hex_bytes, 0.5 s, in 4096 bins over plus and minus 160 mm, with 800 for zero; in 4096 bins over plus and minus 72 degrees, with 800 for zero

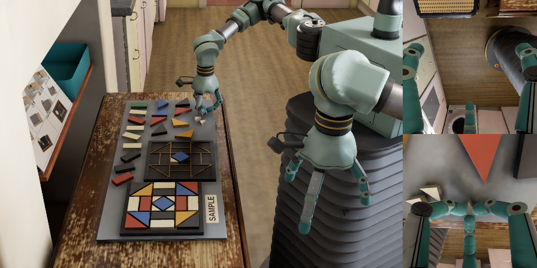R 21 832 1521, 0 100 0, 43 0 90, 10, tips 0 -13 133, 11 6 133, -11 6 133. L 218 547 679, 0 100 0, -51 0 86, 142, tips 0 82 147, 71 -41 147, -71 -41 147. Base. Camera 1600, 1 52 85, 100 -1 0

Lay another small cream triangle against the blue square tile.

7F47D475B800800800FFF80080D8017F28007FF80D800801800800800800800800000800800800800800800800800800800800800
